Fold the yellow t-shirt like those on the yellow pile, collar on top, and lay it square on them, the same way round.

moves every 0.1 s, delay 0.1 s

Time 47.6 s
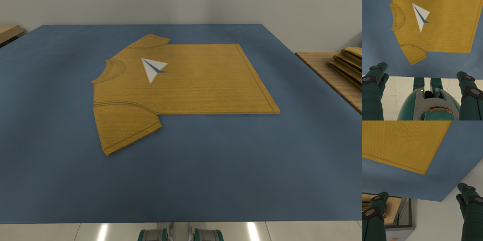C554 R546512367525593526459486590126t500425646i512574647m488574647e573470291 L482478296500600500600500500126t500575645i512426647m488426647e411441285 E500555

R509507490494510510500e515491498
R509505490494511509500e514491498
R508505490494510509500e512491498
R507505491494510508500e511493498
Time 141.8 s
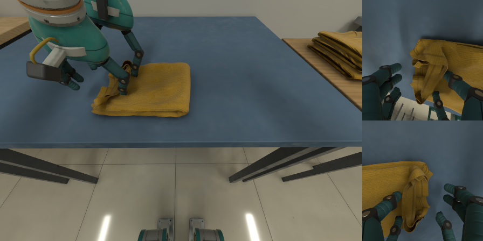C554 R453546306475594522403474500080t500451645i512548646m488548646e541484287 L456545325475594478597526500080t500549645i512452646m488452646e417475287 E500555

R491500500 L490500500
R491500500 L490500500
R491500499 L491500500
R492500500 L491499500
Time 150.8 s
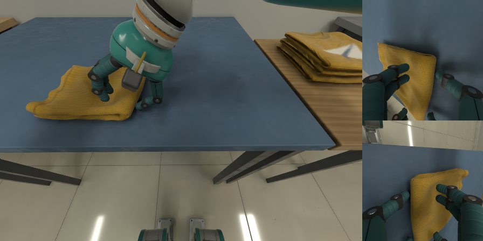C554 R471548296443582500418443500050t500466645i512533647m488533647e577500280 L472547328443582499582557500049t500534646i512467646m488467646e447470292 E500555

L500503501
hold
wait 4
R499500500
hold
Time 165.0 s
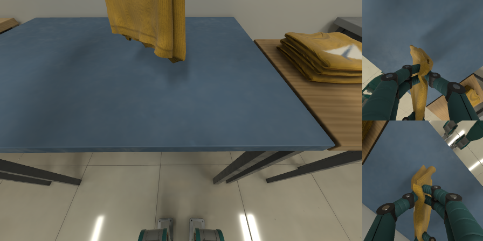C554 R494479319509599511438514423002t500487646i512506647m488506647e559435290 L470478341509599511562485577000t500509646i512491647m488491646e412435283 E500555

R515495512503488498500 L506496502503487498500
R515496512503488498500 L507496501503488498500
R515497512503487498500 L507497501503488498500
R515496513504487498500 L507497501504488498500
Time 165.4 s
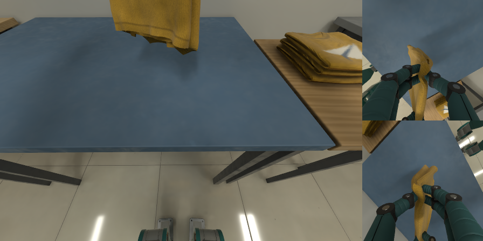C554 R500478325509598517454519413002t500487646i512506647m488506647e565434289 L473476341509598517546480587000t500509646i512491647m488491646e412433283 E500555

R514496513504488498500 L508497501504488499500
R514497513504488499500 L508497501503487499500
R514498513504488499500 L509497501503487499500
R514497513504488499500 L509497501504488499500m500523488
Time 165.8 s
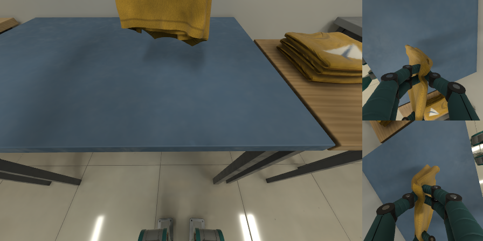C554 R507476331507597524472525407001t500487646i512506647m488506647e571434289 L477475342507597524528475593000t500509646i512491647m488492646e414432283 E500555

R512497512504489499500 L509498500504489499500
R511498511503490499500 L508499500503490500500
R510499511503491500500 L507499501503491500500
R509499510503492500500 L506499501503492500500
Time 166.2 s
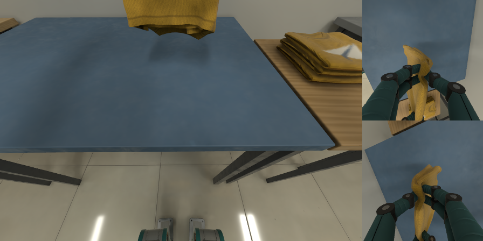C554 R512475336504595530488530405001t500487646i512506647m488506647e576435288 L480474342504595530512470595000t500509646i512492647m488492646e417430284 E500555

R507499508503493500500 L506499500502493500500
R506499506502494500500 L505499500502494500500
R505499505501496500500 L504499501502495500500
R504499504501497500500 L503500500501496500500
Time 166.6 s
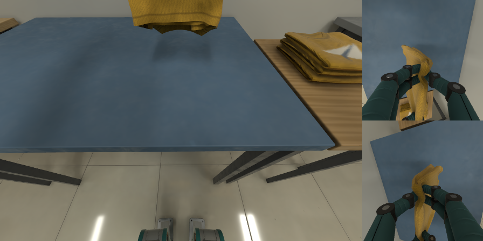C554 R515475340501594533497533406001t500487646i512506647m488506647e579436287 L483474343501594534503466594000t500509646i512492647m488492646e419429284 E500555

R503500503501497500500 L502500500
L501500500500499500500
hold
hold
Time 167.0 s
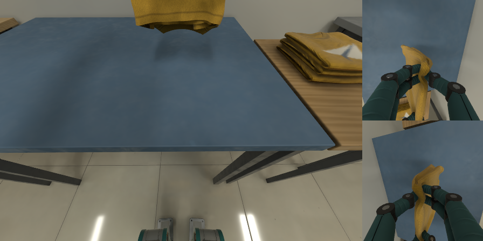C554 R515475341500594534500534406001t500487646i512506647m488506647e580436287 L484474343500594534500466594000t500509646i512492647m488492646e420429284 E500555

hold
B500498500
B500495500
B500492500
B500489500
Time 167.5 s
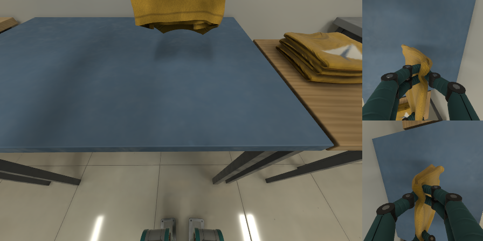C554 R515475341500594534500534406001t500487646i512506647m488506647e580436287 L484474343500594534500466594000t500509646i512492647m488492646e420429284 E500555

B500486500
B501483500
R501500501 B501481500
L501500501500499500500 B500479501
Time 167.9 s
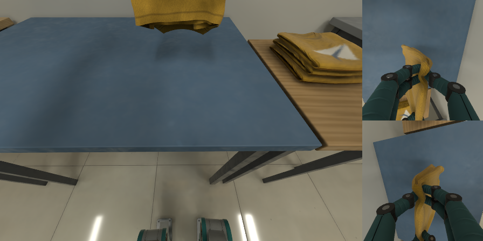C554 R515475341500594534500534406001t500487646i512506647m488506647e580436287 L484474343500594534500466594000t500509646i512492647m488492646e420429284 E500555

B500476501
L500499499 B501474500
B501472500
B500470500
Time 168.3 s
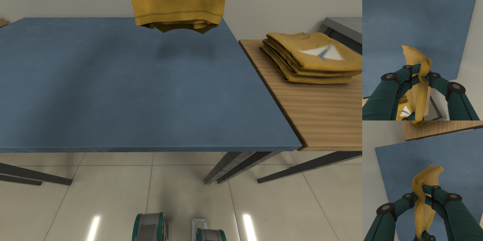C554 R515475341500594534500534406001t500487646i512506647m488506647e580436287 L484474343500594534500466594000t500509646i512492647m488492646e420429284 E500555

B500468501
B501466501
B501465500
B501464500
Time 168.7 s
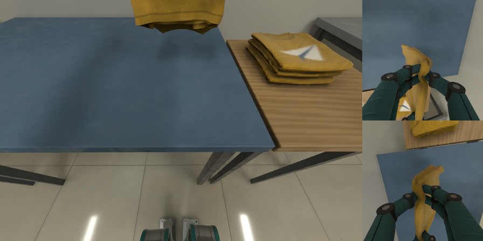C554 R515475341500594534500534406001t500487646i512506647m488506647e580436287 L484474343500594534500466594000t500509646i512492647m488492646e420429284 E500555

B501463501
B501462501
B500462500
B500461500
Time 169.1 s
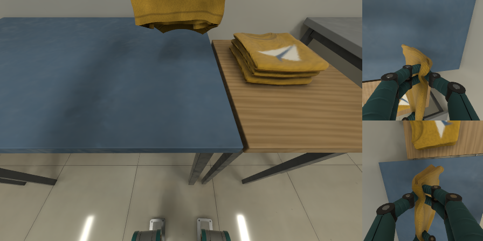C554 R515475341500594534500534406001t500487646i512506647m488506647e580436287 L484474343500594534500466594000t500509646i512492647m488492646e420429284 E500555

B501461501
B501461501
B501461500
B501462500
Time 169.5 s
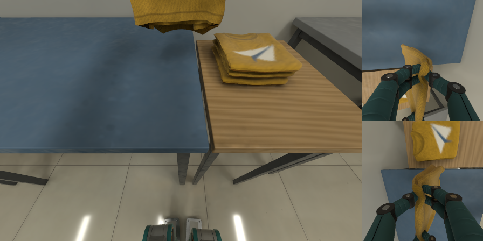C554 R515475341500594534500534406001t500487646i512506647m488506647e580436287 L484474343500594534500466594000t500509646i512492647m488492646e420429284 E500555

B501462501
B500463501
B500464500
B501466500
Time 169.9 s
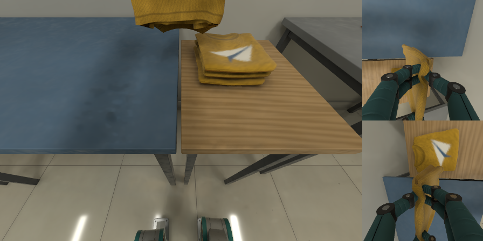C554 R515475341500594534500534406001t500487646i512506647m488506647e580436287 L484474343500594534500466594000t500509646i512492647m488492646e420429284 E500555

B501467501
B501469501
B501471500
B500472500
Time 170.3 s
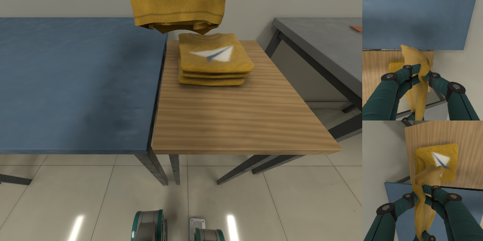C554 R515475341500594534500534406001t500487646i512506647m488506647e580436287 L484474343500594534500466594000t500509646i512492647m488492646e420429284 E500555

B500474500
B500477500
B501479500
B501482501
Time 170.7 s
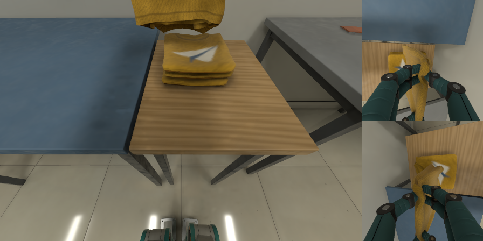C554 R515475341500594534500534406001t500487646i512506647m488506647e580436287 L484474343500594534500466594000t500509646i512492647m488492646e420429284 E500555

B500485501
B500487500
B500489500
B500492500
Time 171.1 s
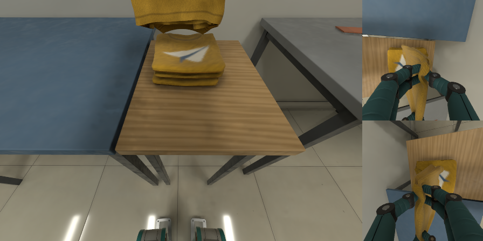C554 R515475341500594534500534406001t500487646i512506647m488506647e580436287 L484474343500594534500466594000t500509646i512492647m488492646e420429284 E500555

R500500500 B500496500
hold
hold
hold
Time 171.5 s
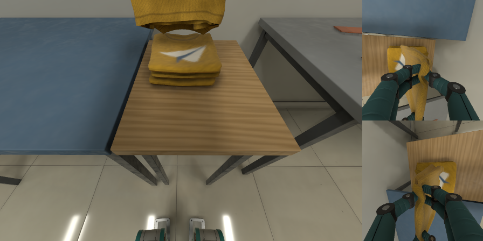C554 R515475341500594534500534406001t500487646i512506647m488506647e580436287 L484474343500594534500466594000t500509646i512492647m488492646e420429284 E500555

hold
hold
hold
hold
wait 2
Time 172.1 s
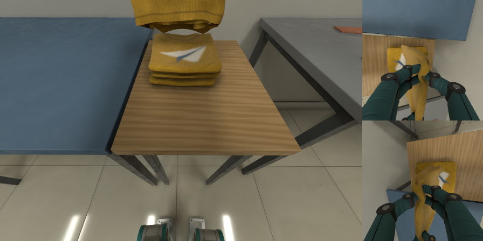C554 R515475341500594534500534406001t500487646i512506647m488506647e580436287 L484474343500594534500466594000t500509646i512492647m488492646e420429284 E500555

hold
hold
R500500501 L500500501
R500500502 L500500502
R500499503501500500500 L500500503501500500500
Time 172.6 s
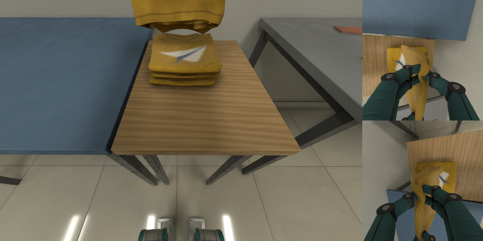C554 R515475341500594534500534406001t500487646i512506647m488506647e580436287 L484474343500594534500466594000t500509646i512492647m488492646e420429284 E500555

R500499505502500500500 L500500505
R501499507502500500500 L500500507502500500500
R501499509502500500500 L500499508502500500500
R501499510503499500500 L500499510503500500500
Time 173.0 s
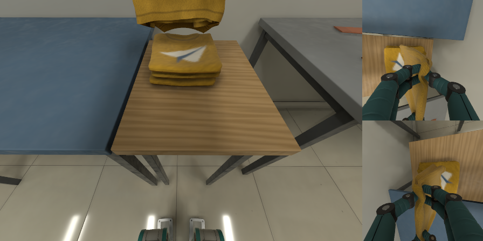C554 R516475344500593536500536407001t500487646i512506647m488506647e579436288 L484474346500593536500464593000t500509646i512492647m488492646e421429285 E500555

R501499512503499500500 L500499512503499500500
R501500514503500500500 L501500514503499500500
R501500516504500500500 L501500516504500500500
R501499517505500500500 L501500517504500500500
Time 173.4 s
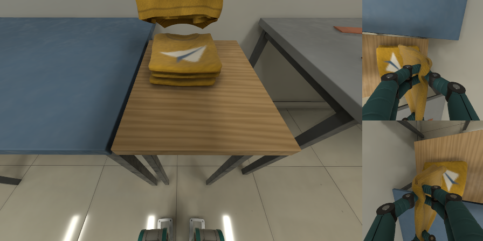C554 R516474350500591541500541409001t500487646i512506647m488505647e578437288 L484473352500591541500459591000t500509646i512492647m488492646e424430286 E500555

R501499517505500500500 L501499517505500500500
R501499518504500500500 L501499517505500500500
R501500518504500500500 L501500517504499500500
R502500517505500500500 L500500518504499500500
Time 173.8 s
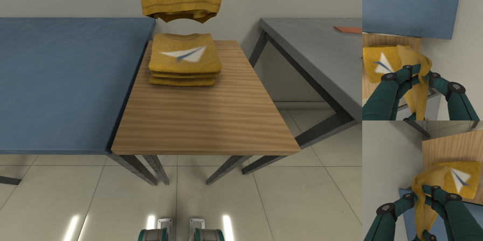C554 R516474358500589546500546411001t500487646i512505647m488505647e576438289 L485473360500589546499454589000t500509646i512492647m488492646e427431287 E500555

R502500517505500500500 L500500518505500500500
R501499517504500500500 L501500517505500500500
R501500517504499500500 L501500517504500500500
R502500518505499500500 L501501518504500500500
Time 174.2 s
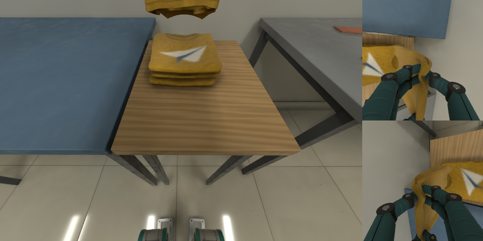C554 R517474366500586552501552414001t500487646i512505647m488505647e573439290 L485473368500586552500448586000t500509646i512492647m488492646e430433288 E500555

R502501519505500500500 L501502518505499500500
R501503520505500500500 L501503520505500500500
R501504521505500500500 L501504521505500500500
R502505521505500500500 L501505521505500500500
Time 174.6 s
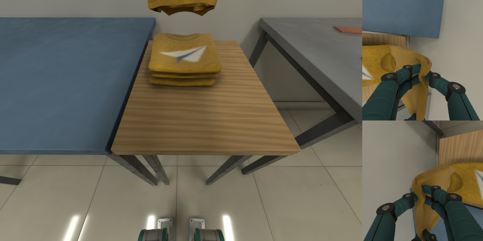C554 R517475375500582557501557418001t500487646i512505646m488505647e570441291 L486474377500582557499443582000t500509646i512492647m488492646e435436289 E500555

R502505520506500500500 L501506520505500500500
R502506519505500500500 L501507518505500500500
R501507517504500500500 L500507516504499500500
R501508513503500500500 L500508513503499500500
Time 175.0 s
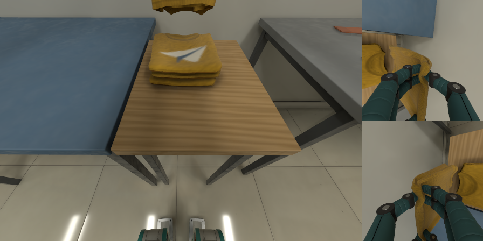C554 R518478384500578563501563422001t500487646i512505646m488505647e567444291 L486477385500578563499437578000t500509646i512492647m488492646e440439290 E500555

R501508509502500500500 L500509510502500500500
R501510506i500477487 L500510506
R500512504 L500511503
R500514502 L500514502
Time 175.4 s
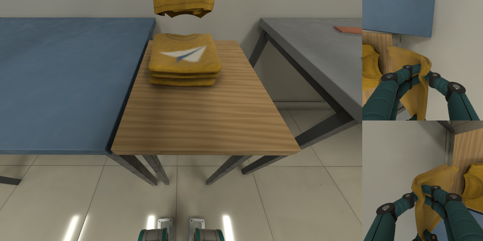C554 R518482387500577564501564423001t500487646i512505646m488505647e565447292 L486481388500577564499436577000t500509646i512492647m488492646e442442291 E500555

R500514501e502504500 L500515502
R500515501 L500515502499500500500
R501514501499500500500 L500514501
R500513501 L500513500499500500500
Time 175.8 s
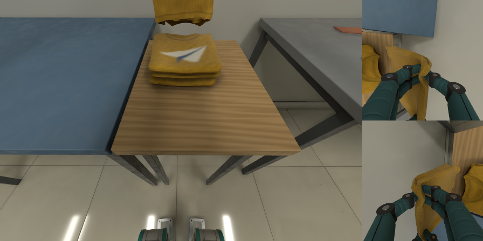C554 R518489387500578563501563422001t500487646i512505646m488505647e565449292 L486488389500578563499437578000t500509646i512492647m488492646e443446292 E500555

R500510501499500500500 L499512500
R500509500499500500500 L499509500499499500500
R500508500 L500507500
R501505500499500500500 L500505500499500500500
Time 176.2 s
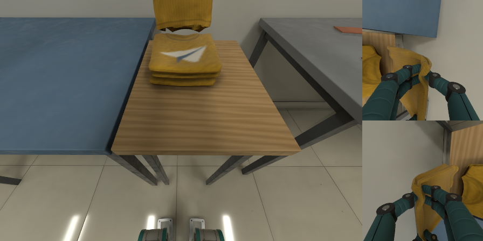C554 R518493388500578562501562422001t500487646i512505646m488505647e564452293 L486492389499578562499438578000t500509646i512492647m488492646e443448292 E500555

L500503500
R500501500
hold
hold
